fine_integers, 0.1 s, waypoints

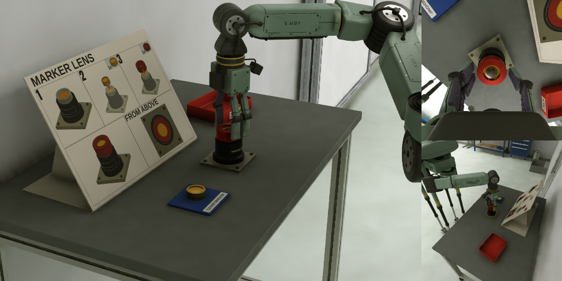R 699 -1 90, 0 0 -100, 93 -38 0, 70. Camera -95 1256 727, 51 -76 -41, -83 -56 0
69932,-115,8985,-26038,-17551,11,7046

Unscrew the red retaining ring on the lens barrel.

69943,-109,8469,-26014,-17610,-76,2464
